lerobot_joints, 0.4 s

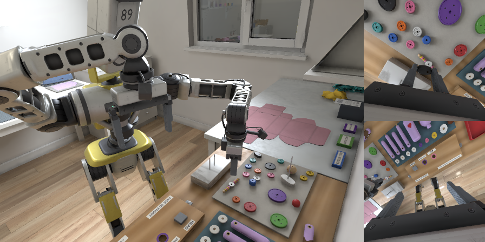R joints 129 17 -98 84 -53 98 -113, 402 -36 1106, 0 0 -100, 0 -100 0, 110. L joints 71 63 -70 116 -97 96 -87, 394 268 858, 1 0 -100, 67 -74 0, 36. Torso joints 327. Base. Camera 847 -198 1369, -77 45 -45, 53 85 -6
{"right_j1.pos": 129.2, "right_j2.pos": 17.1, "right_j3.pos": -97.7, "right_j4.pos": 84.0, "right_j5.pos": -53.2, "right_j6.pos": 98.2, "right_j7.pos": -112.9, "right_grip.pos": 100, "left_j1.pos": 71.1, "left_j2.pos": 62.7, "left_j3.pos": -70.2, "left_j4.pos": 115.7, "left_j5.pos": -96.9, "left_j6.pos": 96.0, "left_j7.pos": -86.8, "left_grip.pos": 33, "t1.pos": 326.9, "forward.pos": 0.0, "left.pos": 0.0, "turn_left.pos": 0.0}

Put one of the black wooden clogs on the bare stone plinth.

{"right_j1.pos": 129.1, "right_j2.pos": 17.2, "right_j3.pos": -97.7, "right_j4.pos": 84.3, "right_j5.pos": -53.3, "right_j6.pos": 98.0, "right_j7.pos": -112.8, "right_grip.pos": 100, "left_j1.pos": 73.0, "left_j2.pos": 68.0, "left_j3.pos": -68.7, "left_j4.pos": 126.1, "left_j5.pos": -92.0, "left_j6.pos": 97.9, "left_j7.pos": -47.4, "left_grip.pos": 0, "t1.pos": 328.6, "forward.pos": -0.2, "left.pos": 0.0, "turn_left.pos": 0.0}
